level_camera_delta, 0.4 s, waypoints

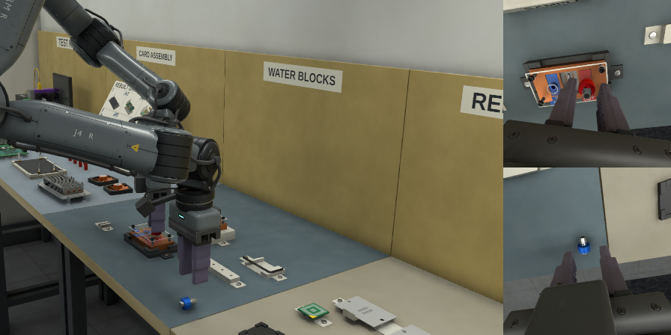R -88 431 926, 0 100 0, 60 0 -80, 34. L -197 443 1192, 0 100 0, 32 0 -95, 29. Base. Camera 505, 1 25 97, 100 -3 0

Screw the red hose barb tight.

R500500500 L500502500500390500500 B500500500
